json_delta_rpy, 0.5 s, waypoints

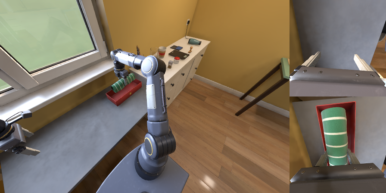R 564 -400 121, 0 0 -100, -100 -3 0, 57. L 509 190 153, 0 0 -100, -100 0 0, 110. Base. Camera 25 -59 637, 44 -49 -75, -75 -66 0

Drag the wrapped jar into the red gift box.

{"right": {"position": {"x": -2.4, "y": -0.1, "z": -69.4}, "rotation": {"roll": 0.0, "pitch": 0.1, "yaw": 0.0}, "grip": 0.46}, "left": {"position": {"x": 0.0, "y": -0.2, "z": 0.0}}, "base": {"forward": 0.1, "left": -0.1, "turn_left": 0.0}}
